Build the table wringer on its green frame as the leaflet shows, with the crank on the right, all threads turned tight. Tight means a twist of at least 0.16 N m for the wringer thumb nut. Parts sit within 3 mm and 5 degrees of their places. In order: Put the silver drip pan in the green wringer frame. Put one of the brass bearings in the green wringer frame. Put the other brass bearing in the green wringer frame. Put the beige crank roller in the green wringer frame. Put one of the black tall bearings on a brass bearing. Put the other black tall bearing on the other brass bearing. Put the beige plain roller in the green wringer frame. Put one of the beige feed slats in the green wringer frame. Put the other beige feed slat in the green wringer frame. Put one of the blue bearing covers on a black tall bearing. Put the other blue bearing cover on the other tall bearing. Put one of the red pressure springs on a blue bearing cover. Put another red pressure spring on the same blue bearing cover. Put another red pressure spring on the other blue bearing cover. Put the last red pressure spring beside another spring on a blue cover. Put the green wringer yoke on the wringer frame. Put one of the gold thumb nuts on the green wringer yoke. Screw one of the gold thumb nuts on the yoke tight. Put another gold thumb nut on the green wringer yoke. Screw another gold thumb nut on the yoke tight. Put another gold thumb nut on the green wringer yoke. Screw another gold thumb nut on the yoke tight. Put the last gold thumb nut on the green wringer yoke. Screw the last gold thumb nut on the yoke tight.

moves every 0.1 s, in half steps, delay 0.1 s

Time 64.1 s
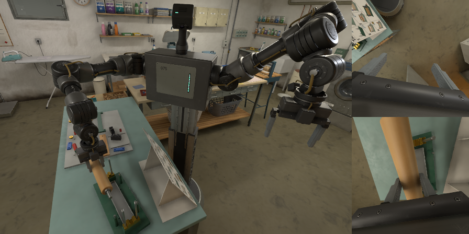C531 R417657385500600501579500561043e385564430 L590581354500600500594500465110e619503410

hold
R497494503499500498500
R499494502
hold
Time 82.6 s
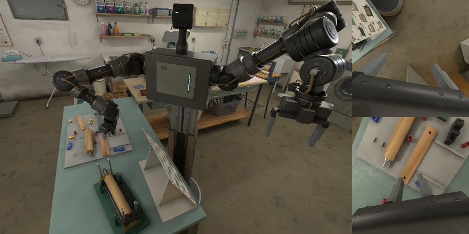C531 R393679472467594513538500593034e365582457 L590581354500600500594500465110e619502410

R478548638500550500500e447542693
R482546635500548500500e462532716
R481540627500546500500e481508708
R482530601501538502500e493488650
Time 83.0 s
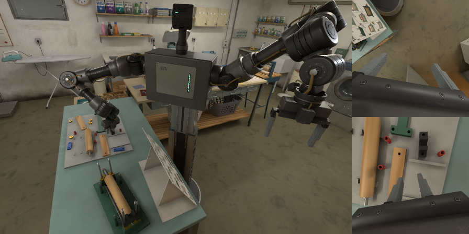C531 R389690503475594525570500571034e355591492 L590581354500600500594500465110e619502410

R486522571501526502500
R495510531498514501500
R500504508
hold
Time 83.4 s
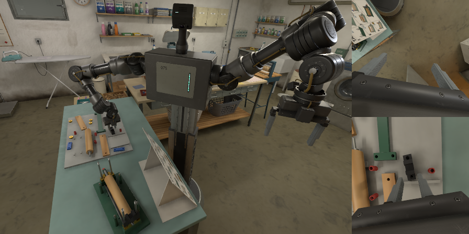C531 R386695518479593530583500556034e354589513 L590581355500600500594500465110e619502410

hold
hold
R500524500
R501548498
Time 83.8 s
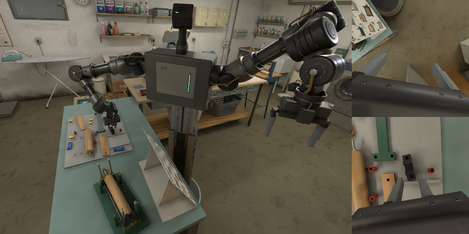C531 R386695518480593530583500555034e354589514 L590581354500600500594500465110e619502410

R501558498
R501546498
R500526500
R500510500
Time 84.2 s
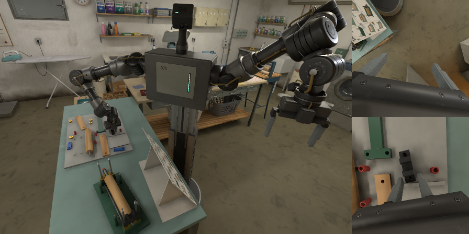C531 R386704518480593530583500555034e355595510 L590581354500600500594500465110e619502410

hold
R502500499500500500476
hold
hold
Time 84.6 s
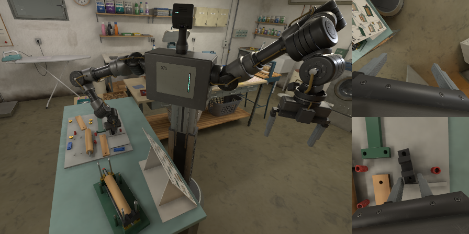C531 R386706518480593530583500555034e356595510 L590581355500600500594500465110e619502410

hold
hold
hold
R500476494
R502452485500498500500
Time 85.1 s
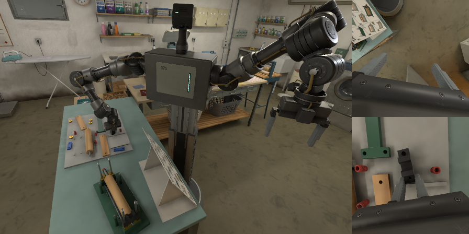C531 R387706518480593530583500555023e356596510 L590581354500600500594500465110e619502410

R504440463500488500500
R505444440502476499500
R508450408502464499500e503510403
R511452382501456502500e510514364
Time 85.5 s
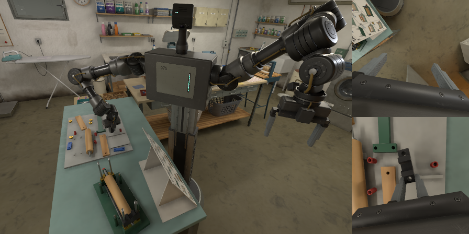C531 R387696512478594528579500561023e355592507 L590581355500600500594500465110e619502410

R515456368501452502500e522502329
R519456367501452502500e537474308
R523452368501450502500e549450302
R526448371501448502500e562440323
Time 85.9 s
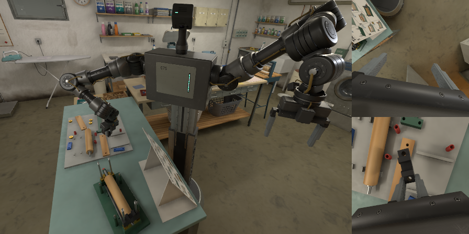C531 R390687488471594520557500582023e358592478 L589581354500600500594500465110e619502410

R531450374502448501500e572432343
R538450376501448502500e575432367
R543450379500446500500e584420381
R550448379500444500500e579422401
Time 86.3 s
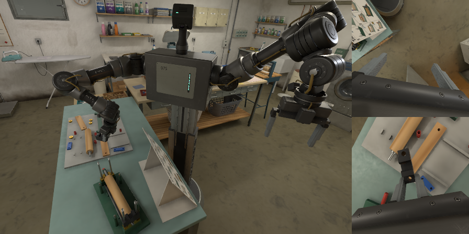C531 R396677463465593509525500597023e371579446 L590581354500600500594500465110e619502410

R554448382500444500500e573430422
R561446384500446500500e564438443
R567446388500444500500e561438453
R572446391500442500500e565434458
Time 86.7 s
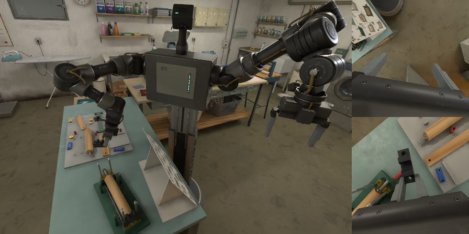C531 R406667439464593496487500599023e385565430 L590581354500600500594500465110e618503410

R577456400499444498500e572432460
R578466410499446498500
R566478428498456499500
R548492450498468501500
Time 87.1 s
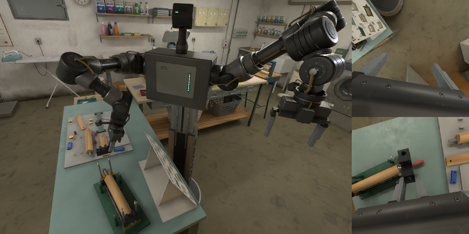C531 R421658419469593483451499587023e399552422 L590581354500600500594500465110e619502410

R524498474498484501500
hold
hold
hold
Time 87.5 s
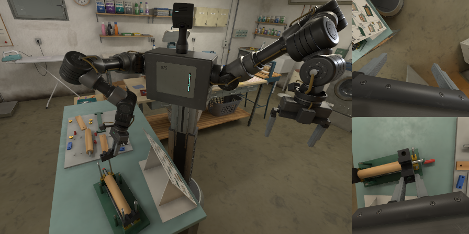C531 R427657412471593478439500579023e403552420 L590581354500600500594500465110e619502410

hold
R482498501
R461500503500502500500
R456506505
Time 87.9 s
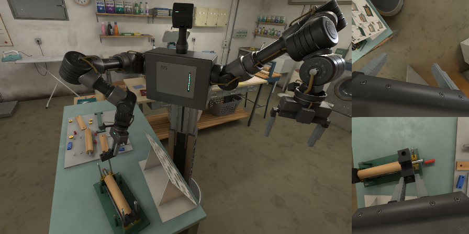C531 R426657412471593478439500579023e402552420 L590581354500600500594500465110e619502410

R464514505
R482522503
R496526501
R502524499
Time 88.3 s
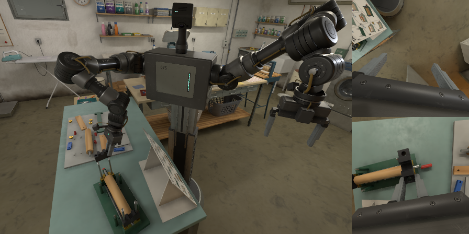C531 R419659413472593478439500580023e394554424 L589581355500600500594500465110e619502410

R501518498
R500510500
hold
hold
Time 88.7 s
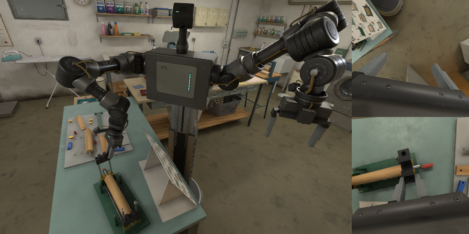C531 R420663413471593478439500580023e394558424 L590581354500600500594500465110e619502410

hold
hold
R500524500
R500550500
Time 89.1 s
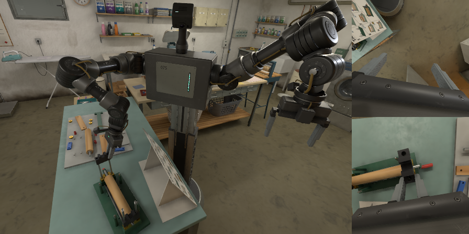C531 R420663413472593478439500580023e394558424 L590581354500600500594500465110e619502410

R499574502e490578503 Le500502500
R498582501e488588508
R499586502e486594515
R500578500e485590521
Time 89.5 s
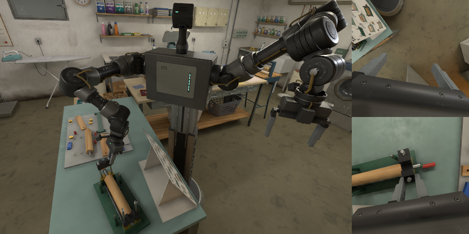C531 R419676413471593479439500580023e393571424 L590581354500600500594500465110e619502410

R501560502e487570520
R501542502e493544512
R500520500
hold
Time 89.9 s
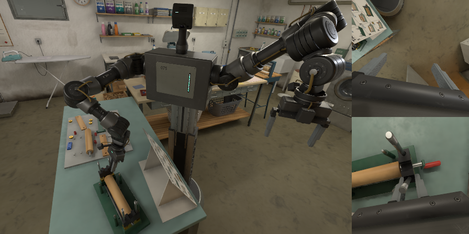C531 R419689413472593478439500579023e391585428 L590581354500600500594500465110e619502410

hold
R501500502502500499510
R501500502502500499509
hold
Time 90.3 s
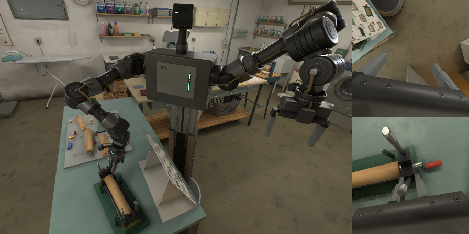C531 R419689413471593478439500580023e391586428 L590581354500600500594500465110e619502410

hold
hold
hold
R500474500
R498442501499500498522
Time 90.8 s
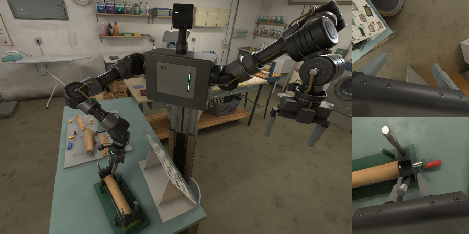C531 R420689413471593479439499580032e391586428 L590581354500600500594500465110e619502410

R495404506499504498500
R489386514500508500500e488402495
R485390519502510499500e498384494
R478408525502514499500e492394507
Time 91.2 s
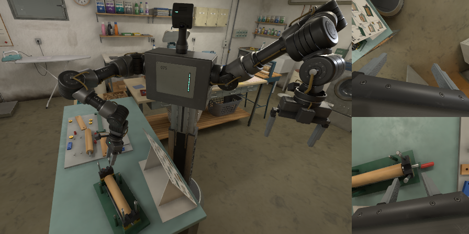C531 R418671415472594479442501581054e389573427 L590581354500600500594500465110e619502410

R472444538503520497500e482430518
R460474547503526495500
R443504567502536493500
R426528587499546490500
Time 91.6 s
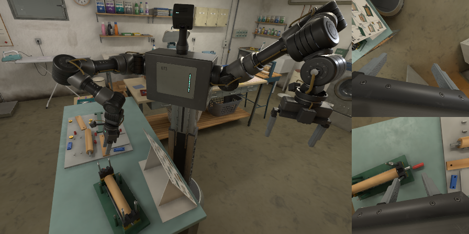C531 R412661422472595484454501589054e385558431 L590581354500600500594500465110e619502410

R417540600498554488500e397546608
R414542605497556488500
R417542606497556488500
R417540606497556488500e407546684
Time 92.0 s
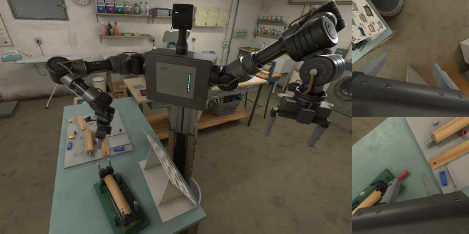C531 R396668441475596492488505599054e367565450 L589581354500600500594500465110e619502410

R418540604496556487500e422552715
R416540604496556487500e449542720
R414542605495556489500e475524704
R414542605495556489500
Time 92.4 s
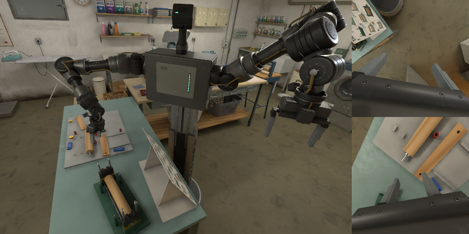C531 R382675459481598498522506597054e352574489 L590581354500600500594500465110e619502410

R418540602495556489500
R417540600496556487500
R419540599497556488500
R417540600495556489500
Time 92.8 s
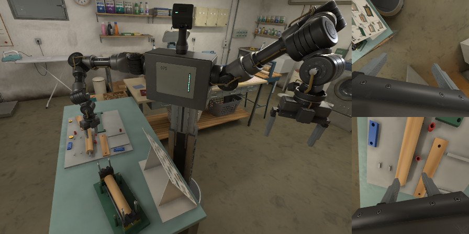C531 R364685482490600501562505579054e353574521 L590581355500600500594500465110e619502410

R420538597495554489500
R425536591495550489500
R440528572497540490500
R457518550498528494500
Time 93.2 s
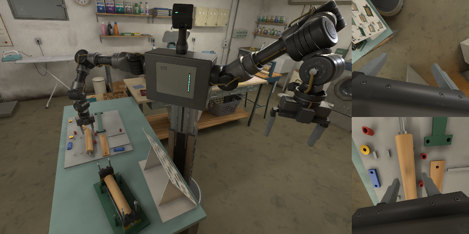C531 R349692501498600500586501552054e357572535 L590581355500600500594500465110e619502410

R480508523499514498500
hold
R500500500
hold
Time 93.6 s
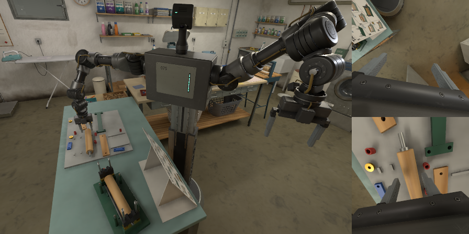C531 R345694506500600500590500544054e357572537 L590581354500600500594500465110e619502410

R500500500
R507502488
R518506463
R530510441
R535512429
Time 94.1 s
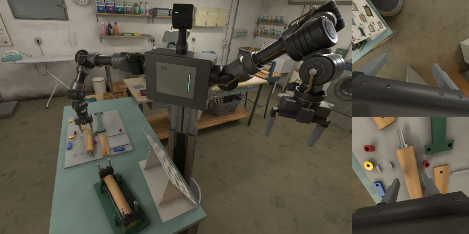C531 R345694504500600500590500544054e357572535 L590581355500600500594500465110e619502410

R531524436
R519542459
R509554483
R503552497e498536465
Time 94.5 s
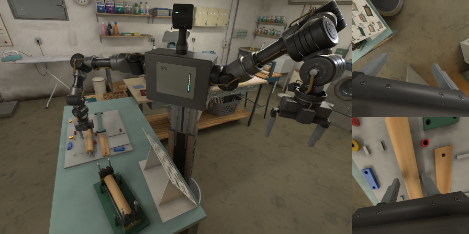C531 R351698492500600500590500544054e354577524 L590581354500600500594500465110e619502410

R500536500e501528483
R501518502
hold
hold
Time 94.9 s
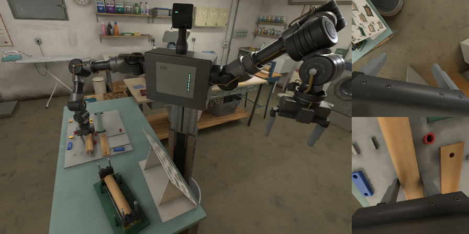C531 R352707491500600500590500544054e354582519 L589581354500600500594500465110e619502410

R500498500500500500476
hold
hold
hold
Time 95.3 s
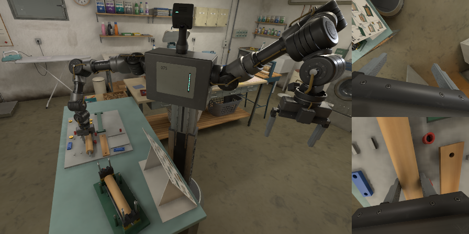C531 R352707490500600500590500544044e354582519 L590581354500600500594500465110e619502410

hold
hold
R502472499
R506440492
R515414473
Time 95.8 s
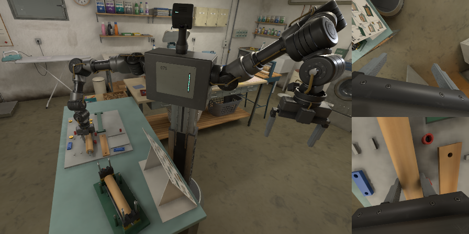C531 R352704490500600501590500544043e354581520 L589581354500600500594500465110e619502410

R532404453500498500500
R549406425500496500500
R559414405500494500500
R568422392499494498500
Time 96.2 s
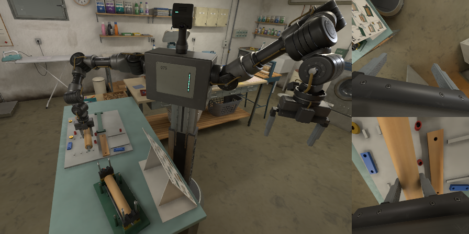C531 R357689483500600501589500545043e354575525 L590581355500600500594500465110e619502410

R569424390499494498500
R569424390500494500500e489498405
R570424392500492500500e493494392
R571426389e497486384
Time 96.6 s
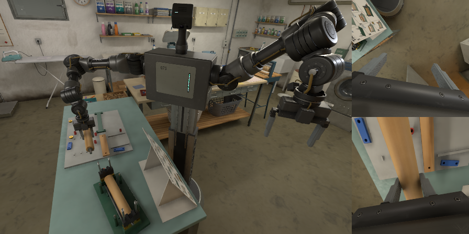C531 R371672459500600501587500549043e352575512 L589581354500600500594500465110e619502410

R573432388499494498500e506476373
R574446384500494500500e516462358
R576458384500492500500e529456352
R579474379498492501500e542466352 Le503500497
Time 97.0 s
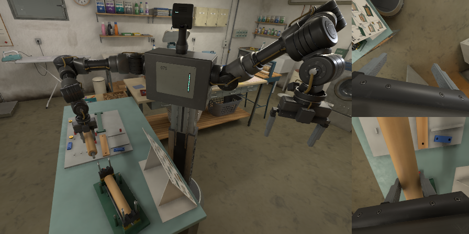C531 R383662440500600500586499552043e353571487 L590581354500600500594500465110e619502410

R581484378498492499500e555472356 Le503502497
R579494380500492500500e566478364 Le502508499
R577494379500494500500e574482371
R579494379498494501500e580492382
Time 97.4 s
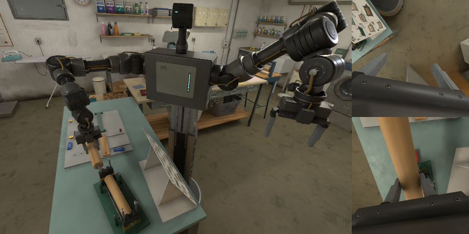C531 R400659413500600501582500557043e363565458 L590581354500600500594500465110e619503410

R579494379498494501500e586500391 Le501500502
R578496383498492501500e591504400 Le499500498
R571500389e593506412 Le497494503
R559504411498494499500e578508433 Le497494505
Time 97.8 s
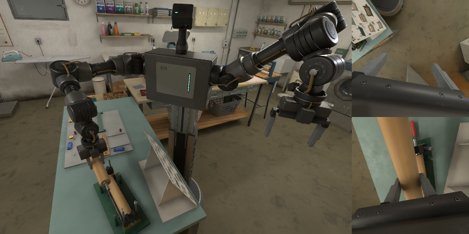C531 R415659390500600501580500560043e380564435 L590581354500600500594500465110e619503410

R540504438e558504458
R519502471
R503498491
hold
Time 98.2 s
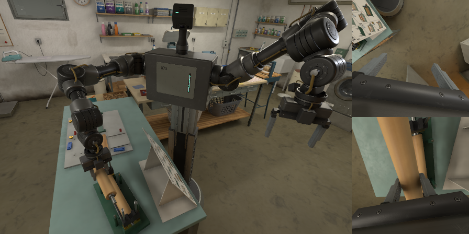C531 R423660378500600500579500562043e392566425 L590581354500600500594500465110e619502410

hold
hold
R523496501
R549496502
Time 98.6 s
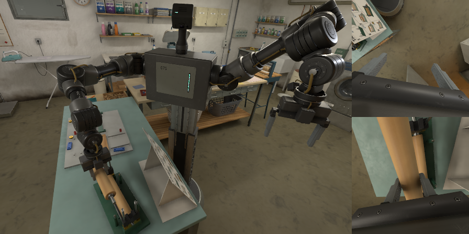C531 R423660378500600500579500561043e392566425 L589581354500600500594500465110e619502410

R566498503
R566502503
R549516504
R526532503
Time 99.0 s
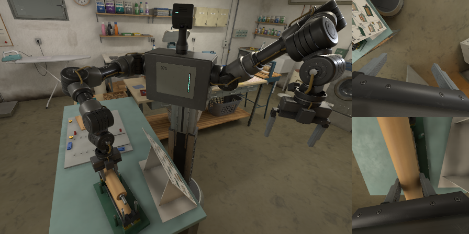C531 R435661379500600500579500561043e397567422 L590581354500600500594500465110e619502410

R509550502
R500562500
R498568501
R500566500
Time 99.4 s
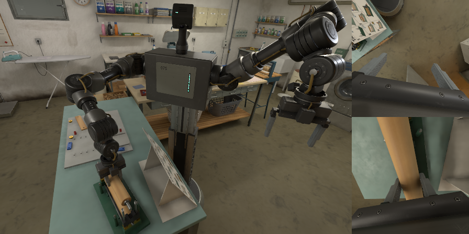C531 R436672379501600500579500561043e400574420 L590581354500600500594500465110e619502410

R502556501e515536495
R502546501e512528498
R501530502e510520497
R499520502e506514498
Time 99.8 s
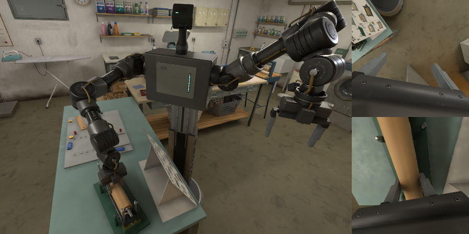C531 R437683379500600500579500562043e403582420 L590581354500600500594500465110e619502410

R500514500e506510498
R501512502e507510496
R501506502
hold
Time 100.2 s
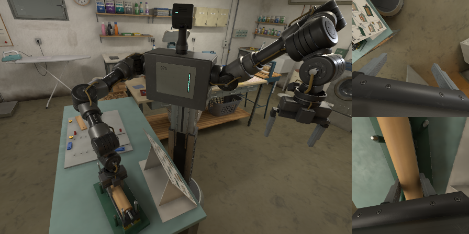C531 R437687379500600500579500562043e404585420 L590581354500600500594500465110e619502410

hold
hold
hold
R500502500500500500510
R500502500500500500509
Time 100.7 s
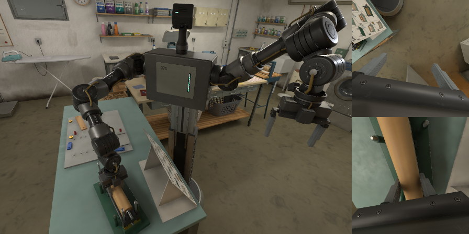C531 R437687379500600500579500562043e405585420 L590581354500600500594500465110e619502410

hold
hold
hold
hold
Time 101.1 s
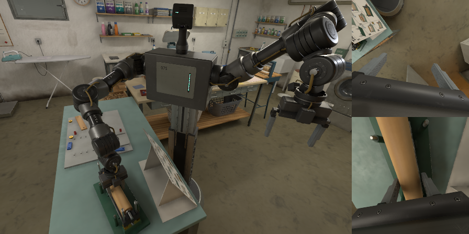C531 R437687379500600500579500562052e405585420 L590581354500600500594500465110e619502410

hold
hold
R499472502
R495444506
R485422519
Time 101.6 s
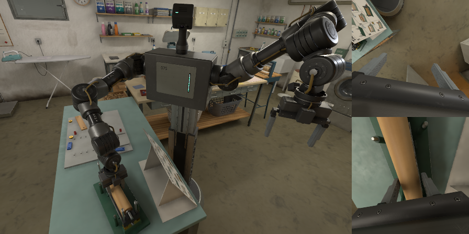C531 R436684379500600500579500562052e404584420 L590581354500600500594500465110e619502410

R473420537
R452428564e423446542
R436440586e409452558
R424450602e401458573
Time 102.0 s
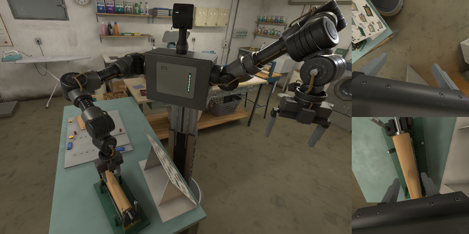C531 R432671385500600499579500562052e394574424 L590581354500600500594500465110e619502410

R419456607e400464584
R418468610e405474595
R415484615e410486606
R415506615e418498610
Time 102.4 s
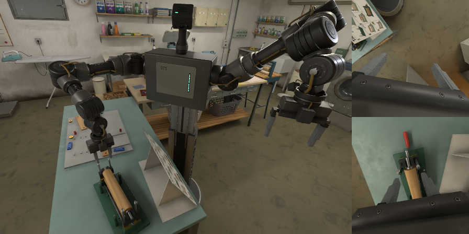C531 R415662408500600499579500562052e375567441 L590581354500600500594500465110e618502410

R415518613
R415526613
R417528612
R419528612
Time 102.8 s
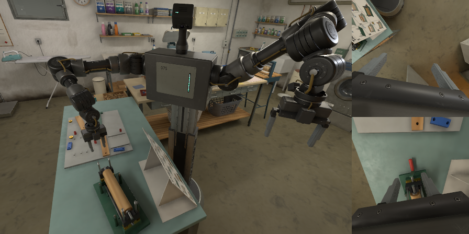C531 R398665430500600500579500562052e360568464 L590581354500600500594500465110e619502410

R419528612
R418528610
R419530612
R418528610
